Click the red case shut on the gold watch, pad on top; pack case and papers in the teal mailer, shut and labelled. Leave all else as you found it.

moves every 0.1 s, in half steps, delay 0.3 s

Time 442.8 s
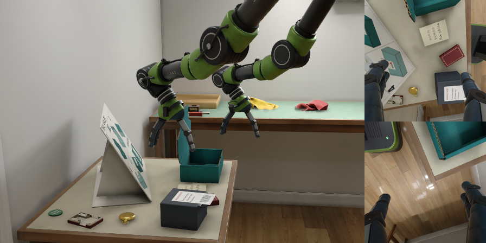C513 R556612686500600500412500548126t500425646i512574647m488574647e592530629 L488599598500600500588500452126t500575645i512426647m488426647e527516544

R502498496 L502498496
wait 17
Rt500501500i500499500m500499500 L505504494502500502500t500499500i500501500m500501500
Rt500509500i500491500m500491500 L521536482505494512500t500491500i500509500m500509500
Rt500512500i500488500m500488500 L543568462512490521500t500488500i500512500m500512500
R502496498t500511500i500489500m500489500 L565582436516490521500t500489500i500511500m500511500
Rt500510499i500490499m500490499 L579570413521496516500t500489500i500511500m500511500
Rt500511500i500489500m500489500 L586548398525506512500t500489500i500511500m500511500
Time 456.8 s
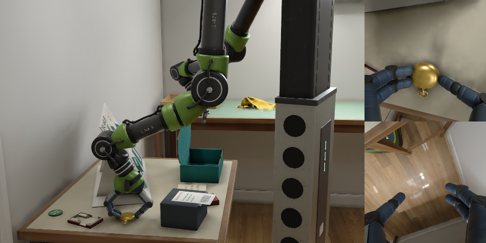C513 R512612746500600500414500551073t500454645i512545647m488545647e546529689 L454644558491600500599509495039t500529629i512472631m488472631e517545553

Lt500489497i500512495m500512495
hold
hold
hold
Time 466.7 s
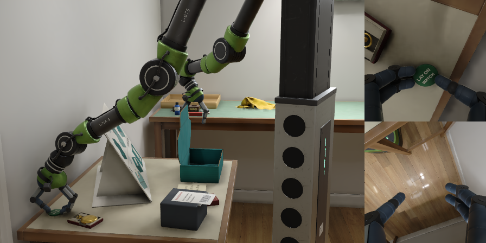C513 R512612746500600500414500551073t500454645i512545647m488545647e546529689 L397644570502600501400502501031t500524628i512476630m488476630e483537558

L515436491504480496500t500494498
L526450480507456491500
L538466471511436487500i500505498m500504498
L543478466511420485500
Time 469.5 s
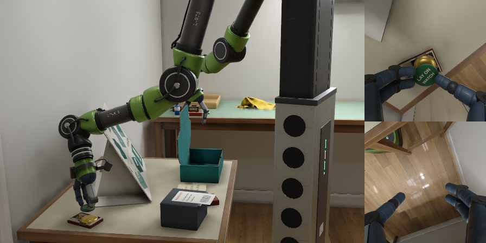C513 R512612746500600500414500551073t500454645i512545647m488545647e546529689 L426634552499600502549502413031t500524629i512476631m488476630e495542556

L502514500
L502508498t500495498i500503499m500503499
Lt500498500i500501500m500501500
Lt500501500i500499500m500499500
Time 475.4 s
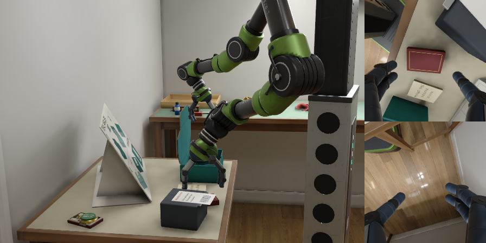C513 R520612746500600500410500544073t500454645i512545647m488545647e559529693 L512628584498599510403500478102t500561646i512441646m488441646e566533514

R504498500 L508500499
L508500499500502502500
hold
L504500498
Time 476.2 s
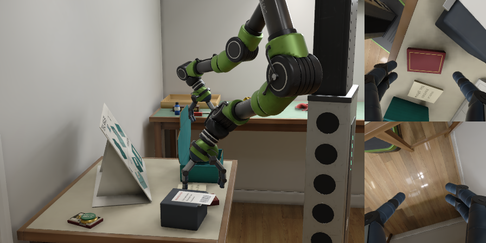C513 R520612746500600500410500544073t500454645i512545647m488545647e559529693 L513628584497599510402500478102t500561646i512441646m488441646e565533512

L502520500
L500538500500500498500
L500548500
L500544500
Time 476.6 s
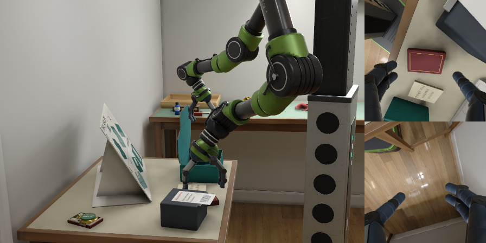C513 R520612746500600500410500544073t500454645i512545647m488545647e559529692 L513629583497599510402500478102t500561646i512441646m488441646e564533513

L502540500
L502536498
L502526498
hold
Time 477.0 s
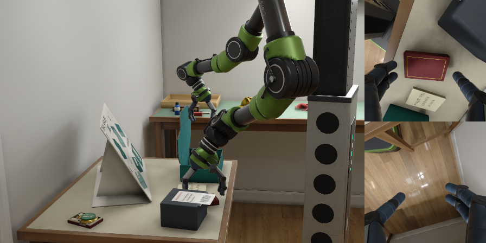C513 R520612746500600500410500544073t500454645i512545647m488545647e559529692 L513637584498599510402500478102t500561646i512441646m488441646e563535516

hold
hold
hold
Lt500493499i500509500m500509500
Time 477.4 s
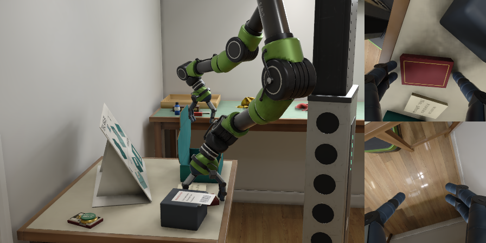C513 R520612746500600500410500544073t500454645i512545647m488545647e559529692 L513640584498599510402500478102t500561646i512441646m488441646e563536518

Lt500489499i500513500m500513500
Lt500489500i500513500m500513500
Lt500494500i500501500m500501500
Lt500495501i500502501m500503501
Lt500490501i500507501m500507501
Lt500486500i500513500m500513500
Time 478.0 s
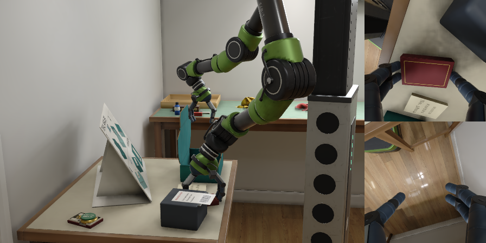C513 R520612746500600500410500544073t500454645i512545647m488545647e559529692 L513640584498599510402500478085t500553645i512451646m488451646e563536518

Li500512500m500512500
Lt500486500i500512500m500513500
Lm500512500
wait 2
L502492498
L502480498
L502460498
L502442500
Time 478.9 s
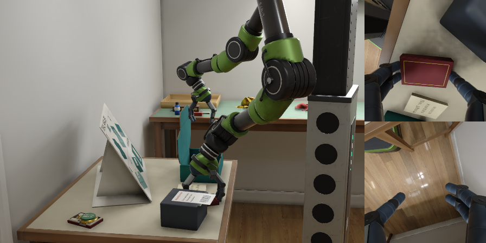C513 R520612746500600500410500544073t500454645i512545647m488545647e559529692 L513640584498599510402500478083t500551646i512451647m488451647e563536518

L500434500504488500500
L496436500506474499500
L492444501510452497500
L488452501514434497500
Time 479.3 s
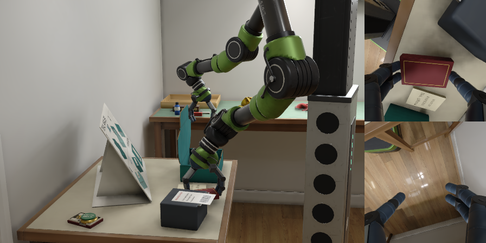C513 R520612746500600500410500544073t500454645i512545647m488545647e559529692 L513632584498599510403500477083t500551646i512451647m488451647e564534514

L486460503516422497500
L484464501516416497500
L482466498516412497500
L482468496518410496500
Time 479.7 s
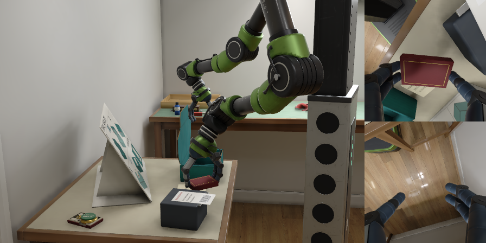C513 R520612746500600500410500544073t500454645i512545647m488545647e559529693 L511623584495599516415505448083t500551646i512451647m488451647e566534514

L481470492518410496500
L479470492518412496500
L479472488516412497500
L477474486516412497500
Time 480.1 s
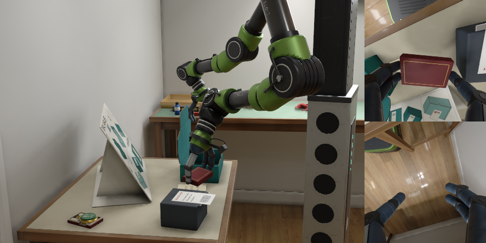C513 R520612746500600500410500544073t500454645i512545647m488545647e559529693 L508619584488597522446512417083t500551646i512451647m488451647e567535517

L475476484516410497500
L473478484516410499500
L472480482514410499500
L470482480514412499500
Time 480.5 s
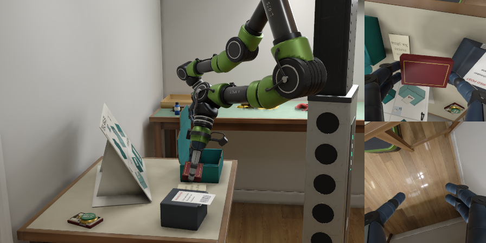C513 R520612746500600500410500544073t500454645i512545647m488545647e559529692 L504614583479595523493522403083t500551646i512451647m488451647e571536522

L468484481514412499500
L466486479514412499500
L464488477514410499500
L462490475514410499500
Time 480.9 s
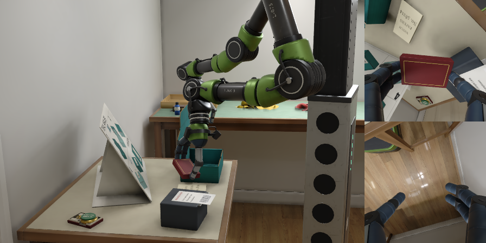C513 R520612746500600500410500544073t500454645i512545647m488545647e559529692 L499611580469593517541530414083t500551646i512451647m488451647e573537529

L458494475514410499500
L456496474514412499500
L452498474514412499500
L449500472514410499500
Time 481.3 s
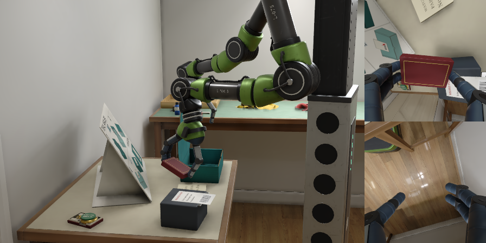C513 R520612746500600500410500544073t500454645i512545647m488545647e559529692 L493609576463593507578535448083t500551646i512451647m488451647e573539536

L447504472514410499500
L445506470514410501500
L445508469514412501500
L441510469514410499500
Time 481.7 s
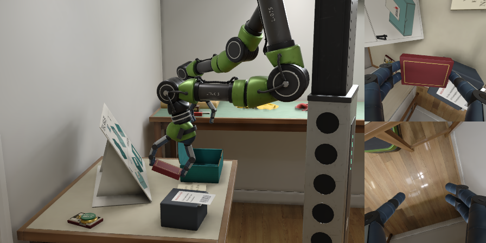C513 R520612746500600500410500544073t500454645i512545647m488545647e559529692 L483609571464593494593537502083t500551646i512451647m488451647e568542546

L439512469514410499500
L437512469514410497500
L437514471516412497500
L435516471516412497500
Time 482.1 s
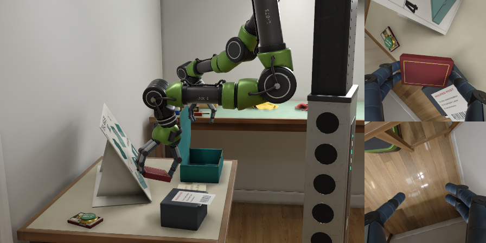C513 R520612746500600500410500544073t500454645i512545647m488545647e559529692 L474611567470594484579534550083t500551646i512451647m488451647e561544551

L436518473516412497500
L434518475516410497500
L432518478518410494500
L430520480518412494500
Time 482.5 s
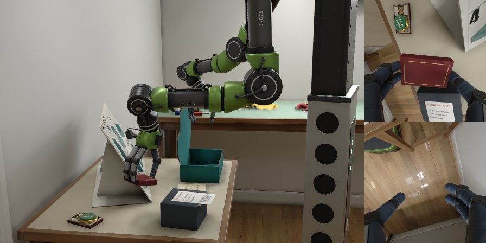C513 R520612746500600500410500544073t500454645i512545647m488545647e559529692 L463614562482596480545527585083t500551646i512451647m488451647e551545554

L430522482520412494500
L428524484520412494500
L427524486520412494500
L425524490520412494500
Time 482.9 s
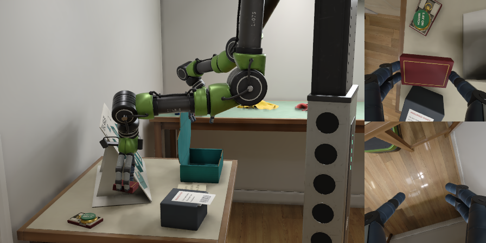C513 R520612746500600500410500544073t500454645i512545647m488545647e559529692 L453617559494598482504518598083t500551646i512451647m488451647e543545554

L423526492520412496500
L421528497520412498500
L420530499518412498500
L422530501518416498500
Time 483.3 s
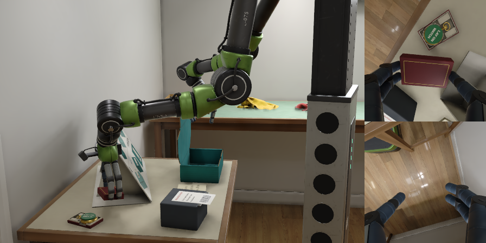C513 R520612746500600500410500544073t500454645i512545647m488545647e559529692 L441621558505600493456508589083t500551646i512451647m488451647e532544553

L444520501512440501500
L470510501
L490502501502488502500
hold
